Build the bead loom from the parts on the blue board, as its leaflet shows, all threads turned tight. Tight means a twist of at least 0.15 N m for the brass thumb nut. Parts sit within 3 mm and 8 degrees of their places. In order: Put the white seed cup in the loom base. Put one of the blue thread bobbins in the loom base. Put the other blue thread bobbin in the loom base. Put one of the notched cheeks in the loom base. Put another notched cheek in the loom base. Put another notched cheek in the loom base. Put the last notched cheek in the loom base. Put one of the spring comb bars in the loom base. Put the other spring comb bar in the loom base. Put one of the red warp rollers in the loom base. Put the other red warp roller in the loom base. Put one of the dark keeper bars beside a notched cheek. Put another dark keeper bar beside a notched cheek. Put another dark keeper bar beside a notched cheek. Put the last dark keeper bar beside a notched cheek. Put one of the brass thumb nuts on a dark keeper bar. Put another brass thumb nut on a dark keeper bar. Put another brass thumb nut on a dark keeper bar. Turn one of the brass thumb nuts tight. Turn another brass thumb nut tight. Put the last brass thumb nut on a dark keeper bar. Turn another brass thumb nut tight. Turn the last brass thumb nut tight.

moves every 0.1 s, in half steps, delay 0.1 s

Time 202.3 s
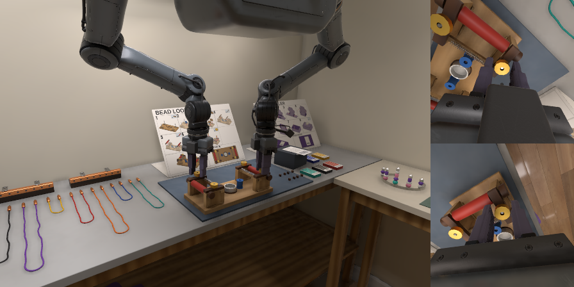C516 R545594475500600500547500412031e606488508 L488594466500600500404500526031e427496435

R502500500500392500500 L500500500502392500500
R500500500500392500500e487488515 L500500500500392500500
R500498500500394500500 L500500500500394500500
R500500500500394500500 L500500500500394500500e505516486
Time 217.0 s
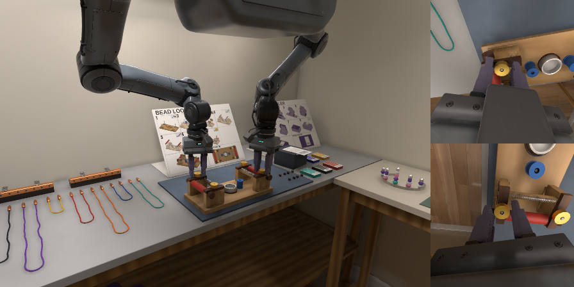C516 R545594475500600500410500544031e590479521 L488594466500600500591500542031e430508424

R500500500500480498493 L500502500500478500500
R500500500 L500500500500496500495
R500500500500500500500 L500500500500500500496
L500500500500502500496
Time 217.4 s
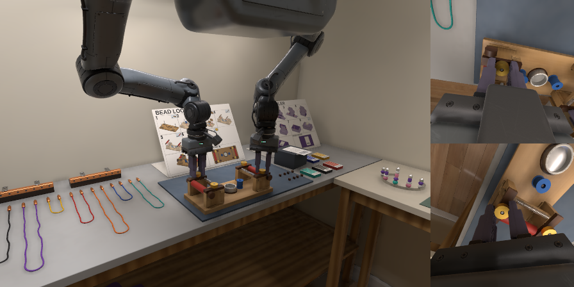C516 R545594475500600500404500527024e589479521 L488594466500600500581500558024e430509423

hold
hold
R500500500500546500500 L500500500500546500500
R500502500500592500500 L500502500500590500500
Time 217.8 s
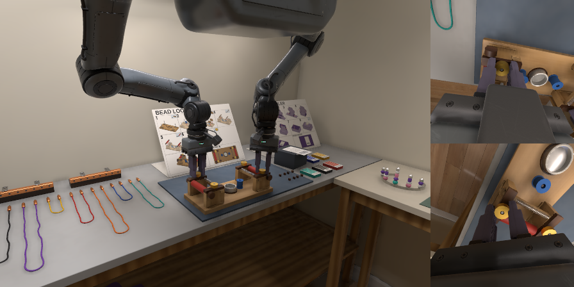C516 R545594475500600500409500540024e590479521 L488594466500600500589500546024e430508424

R500502500500606500500e523512486 L500502500500606500500e487468531
R500502500500606500500 L500502500500606500500
R500502500500608500500 L500502500500606500500
R500502500500608500500 L498500500500606500500
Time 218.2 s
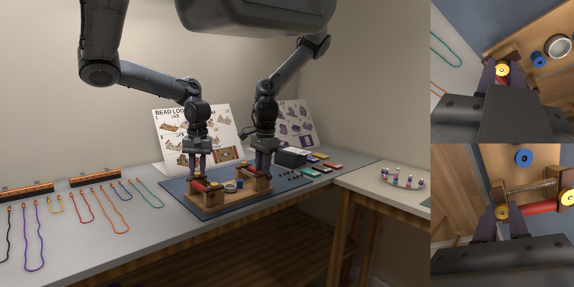C516 R545594475500600500467500594024e595482517 L488594466500600500594500467024e428502430

R500502500500608500500 L498500500500608500500
R500502500500608500500e517508488 L498500500500608500500e497462534
R500500500500608500500 L498500502500606500500
R500500500500608500500 L498500502500606502500
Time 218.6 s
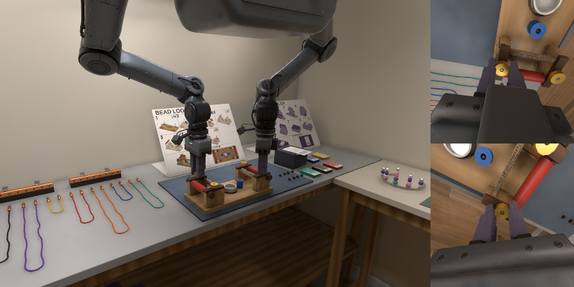C516 R545594475500600500547500588024e599485514 L488594466501600500541499409024e427494437

R500500500500608500500 L498500502502606502500
R500500500500606500500 L498500502502606500500e507460531
R500500500500606500500 L498500504502608500500
R500500500500608500500e511508489 L498500504502608500500
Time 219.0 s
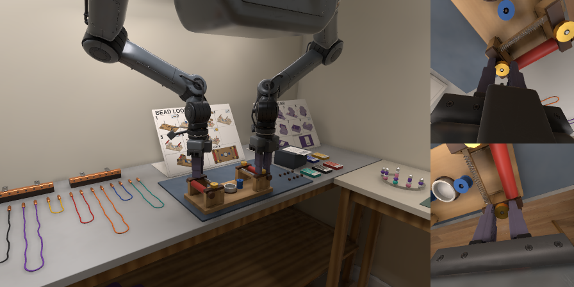C516 R545594475500600500597500526024e603487511 L488594465500600500461500408024e429486443

R500500500500608500500 L498500504502606500500
R500500500500608500500 L498500504502606500500
R500500500500608500500 L497500506502606500500e509480513
R500500500500606500500 L497500506502606500500e502496502
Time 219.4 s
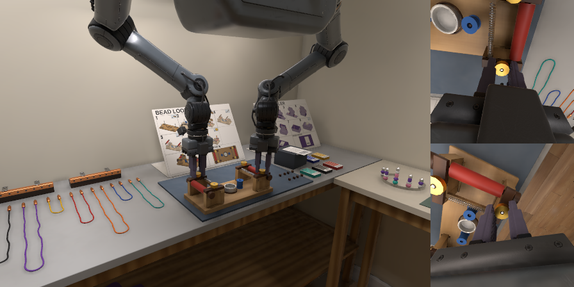C516 R545594475500600500584500447024e606489508 L488594465500600499406500466024e431479448

R500500500500606500500 L497500506502606500500e498502498
R500500500500608500500 L499500506502606500500e498502498
R500500500500608500500 L499500506502608500500e498498500
R500500500500608500500 L499500506502608500500e502496502
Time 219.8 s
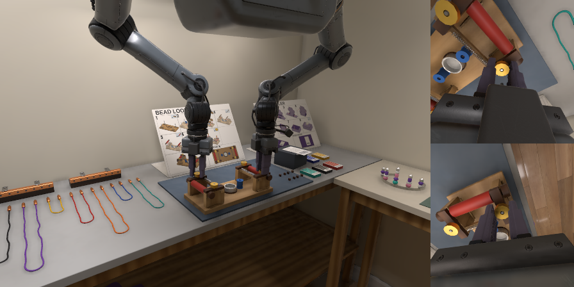C516 R545594475500600500519500402024e609490505 L488594465500600499411500545024e432479448

R500500500500608500500 L499500506502606500500e498498500
R500500500500608500500 L502500504502606500500e498500500
R500500500500606500500 L502500504502606498500e500498502
R500500500500606500500 L502500504500608500500e500500500
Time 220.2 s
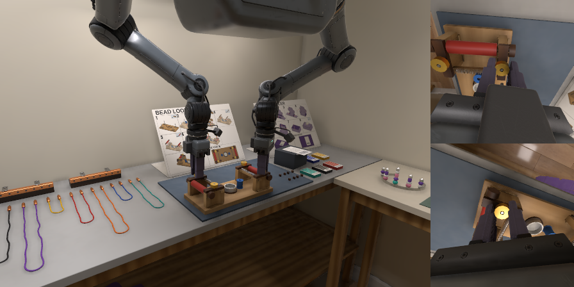C516 R545594475500600500441500419024e611493502 L487594465500600500472500596024e432479448

R500500500500608500500 L502500504500608500500e500502498
R500500500500600500510 L502500502500598500510
R500500500500560500507 L502500502500558500507
R500500500500510500500 L502498502500510498500
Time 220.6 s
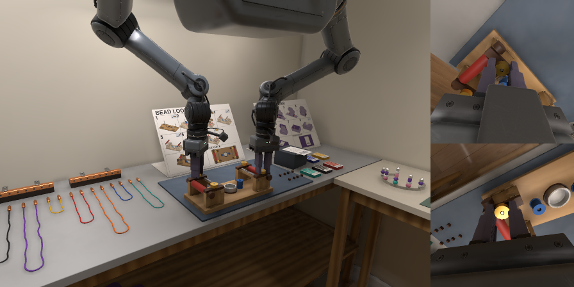C516 R545594475500600500404500474028e612494499 L487594466499600500537500593024e433477449

R500500500500456500500 L502498502500456498500
R500498502500414500500e490490519 L502498502500412500500
R500500502500396500500 L502500502500394500500
R500500502500392500500 L502500500502392500500
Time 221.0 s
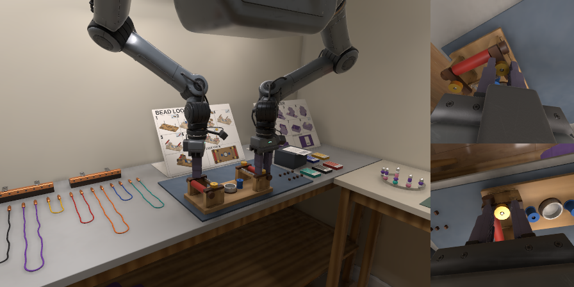C516 R545594475500600500431500428031e611493502 L487594466500600500484500599028e430483445

R500500500500392500500 L502500500500392500500
R500500500500394500500 L500500500500394500500
R500500500500394500500e488490517 L500500500500394500500
R500500498500392500500 L500500498500394500500
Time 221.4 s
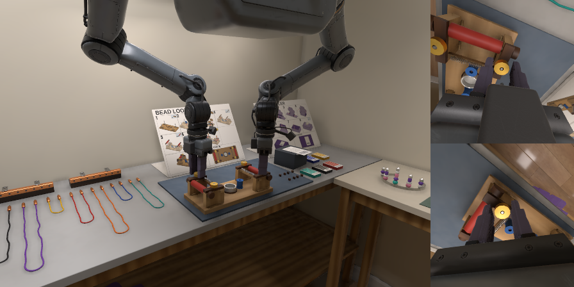C516 R545594475500600500506500400031e609491505 L488594466500600500417500555031e427491439

R500500500500392500500 L500500500500392500500
R500500500500394500500 L500500500500392500500
R500500500500394500500 L500502500500394500500
R500500500500392500500e485490515 L500502500500394502500
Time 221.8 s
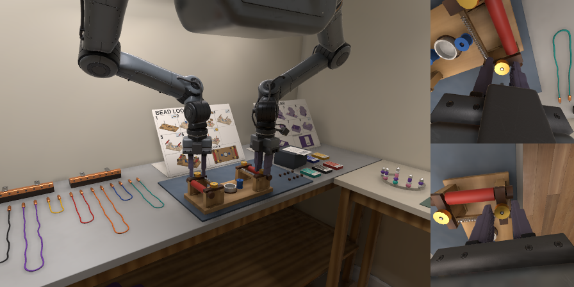C516 R545594475500600500577500436031e607489507 L488594466500600500403500477031e427499432

R500500500500392500500 L500500498500394502500
R500500502500394500500 L500500500500394500500
R500500500500394500500 L498500500500392500500e501514486
R500500500500394500500 L500500500500394500500e500496502
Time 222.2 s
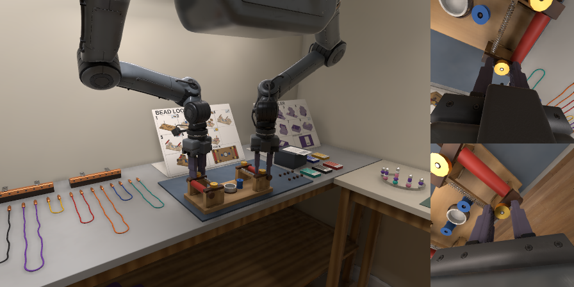C516 R545594475500600500599500513031e604487510 L487594466500600500451500413031e428505427

R500500500500392500500 L502500500500394500500e500498502
R500500500500392500500 L500500500500392500500e502502500
R500500500500394500500 L500500500500392500500e500498502
R500500500500394500500 L500498502500394500500e502500500
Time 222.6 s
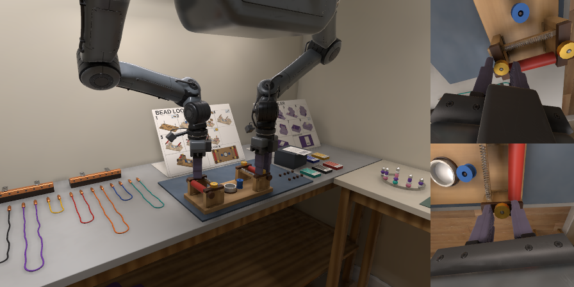C516 R545594475500600500558500581031e600485513 L488594466500600500530500405031e428504427

R500500500500392500500 L500500500500394500500e502502498
R500500500500392500500 L500500498500392500500e500498504
R500500500500394500500 L500500500500392500500e500502500
R500500500500394500500e476486518 L500500500500394500500e502504498
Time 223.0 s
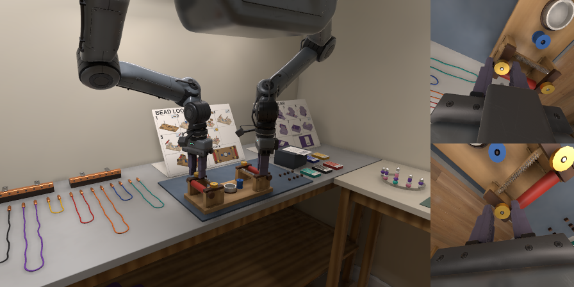C516 R545594475500600500480500598031e596483517 L488594466500600500590500457031e428505427

R500498500500392500500 L500500498500394500500e500498502
R498498500500392500493 L500500500500392500493e502504496
R500500498498392500500 L502500500500392500500
R502500500498402500500 L500500498500400500500
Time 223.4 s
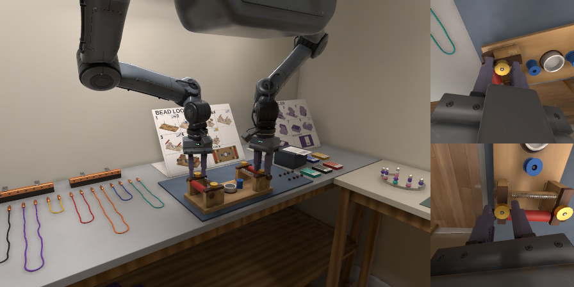C516 R545594475500600500415500552028e591480520 L488594466500600500593500536031e429507426

R502500500500440500500 L500500500500438500500
R500500500500478500495 L498500502500480500496
hold
L498500500500500500496
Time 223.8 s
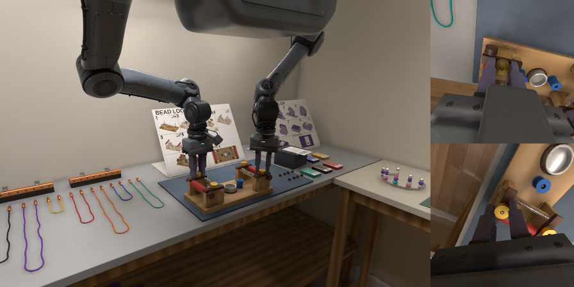C516 R545594475500600500404500527024e589479521 L488594466500600500580500561024e430509423

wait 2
R500500500500546500504 L498502500500546500504
R500502500500590500500 L498502500500592500500e487472527
R500502500500602500500 L500502500500608500500
R500502500500604500500 L500502500500610500500
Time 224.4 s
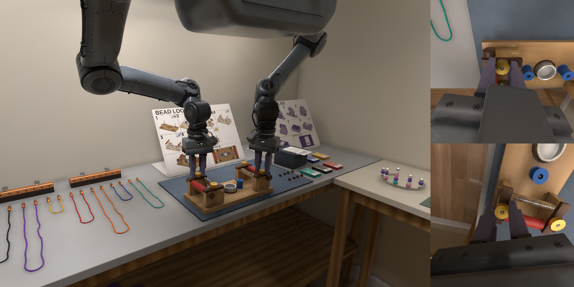C516 R545594475500600500424500565024e593481519 L488594466500600500598500521024e428505428

R500502500500606500500 L500502500500610500500
R500502500500604500500e515510487 L500502500500610500500e495464532
R500502500500604500500 L500502500500610500500
R500502500500604500500 L502502500500608500500
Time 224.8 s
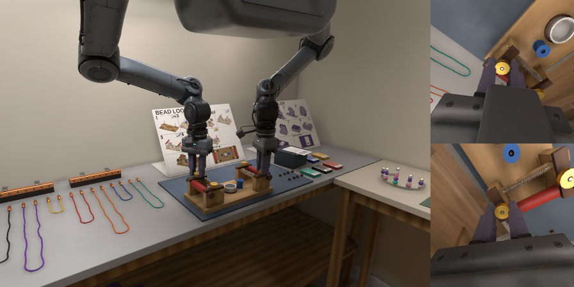C516 R545594475500600500493500600024e598483516 L488594466500600500581500441024e427497434

R500502500500604500500 L502502500500608500500
R500502500500604500500 L502502500500608500500e505460533
R500500500500604500500 L502502500500608500500
R500500500500604500500 L502500500500608500500
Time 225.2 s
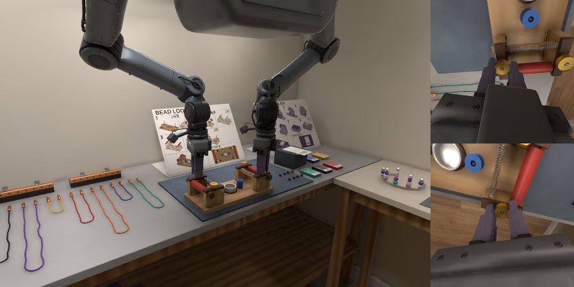C516 R545594475500600500566500575024e602486512 L487594466500600500512500401024e428489441

R500500500500606500500e509508491 L502500498500610500500
R500500500500606500500 L502500498500608500500
R500500500500604500500 L502500498500608500500e517458530
R500500500500604500500 L502500498500608500500e512472519
